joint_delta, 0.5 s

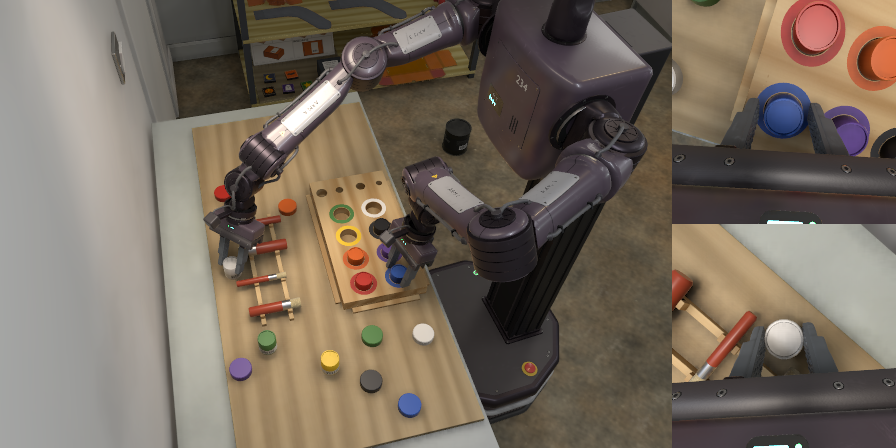R joints 83 -3 -121 27 -41 23 96, 729 -28 52, 31 28 -91, 65 -76 -1, 36. L joints 96 28 -120 122 -68 -24 12, 383 112 56, 25 5 -97, 19 -98 0, 48. Torso joints 781. Base. Camera 758 803 1204, -20 -59 -78, -95 31 0

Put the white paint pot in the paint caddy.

R555573550642466439499464 L529517521520476531505500 B500500500
